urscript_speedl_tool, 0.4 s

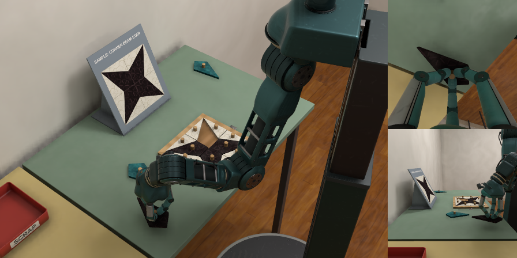R -112 1228 934, 0 100 0, 77 0 -64, 7, tips 0 -12 151, 10 6 151, -10 6 151. Base. Camera 1290, 0 69 72, 100 0 0

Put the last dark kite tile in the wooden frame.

speedl(in_tool([0.155, -0.089, -0.037, 0.00, 0.00, 0.27]), a=5)
rq_move(255)
set_thumb([0.000, 0.000, 0.000])
set_index([0.000, 0.000, 0.000])
set_middle([0.000, 0.000, 0.000])
set_base([0.000, 0.000, 0.000])
